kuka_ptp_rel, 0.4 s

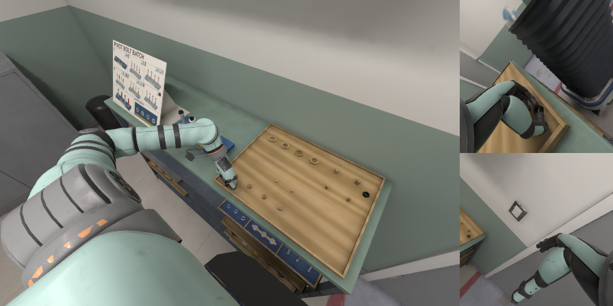R joints 104 99 -51 105 140 -117 75, 405 -351 507, 0 0 -100, 100 0 0, 81, tips 13 -10 103, 18 89 104, 3 90 105. L joints 13 68 -29 108 122 -79 -56, 323 293 8, 0 0 -100, 15 99 0, 6, tips 14 -25 91, 15 -52 92, 5 -36 62. Torso joints 279. Base. Head 40 47. Camera 98 52 582, 45 44 -77, 64 -76 -6

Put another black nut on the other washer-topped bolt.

L: GRIP(2.8)
L: SET_thumb({thumb_x -0.1, thumb_y -2.2, thumb_z -1.8})
L: SET_index({index_x 0.1, index_y 1.9, index_z -1.8})
L: SET_middle({middle_x 1.1, middle_y 0.1, middle_z -2.8})
